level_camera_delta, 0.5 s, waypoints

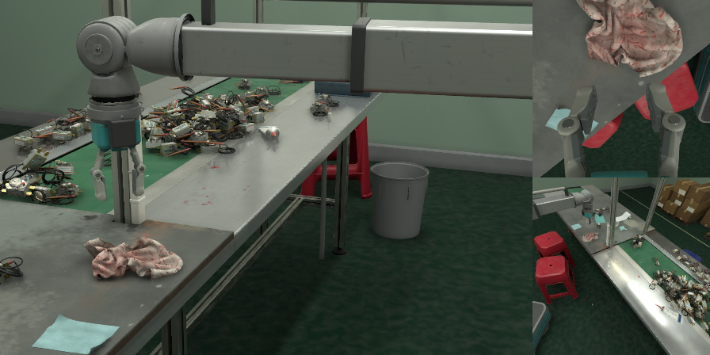R -196 337 982, 1 100 0, 90 -1 44, 38. Camera 1217, 0 31 95, 100 -1 0

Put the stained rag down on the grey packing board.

done
